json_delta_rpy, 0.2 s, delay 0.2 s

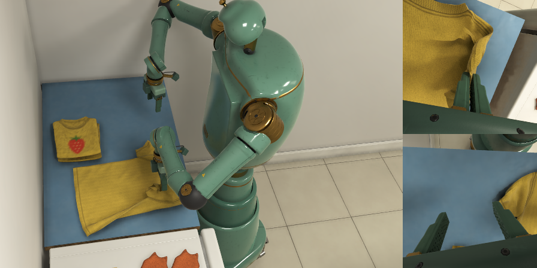R 306 -239 161, -1 0 -100, -27 96 0, 70. L 324 134 87, -1 33 -94, -2 94 33, 4. Base. Camera 578 1247 1620, -22 -65 -73, -97 21 10

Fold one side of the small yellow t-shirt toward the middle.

{"left": {"position": {"x": 0.6, "y": -13.6, "z": -9.6}, "rotation": {"roll": 2.3, "pitch": 0.0, "yaw": 0.0}, "grip": 0.02}}
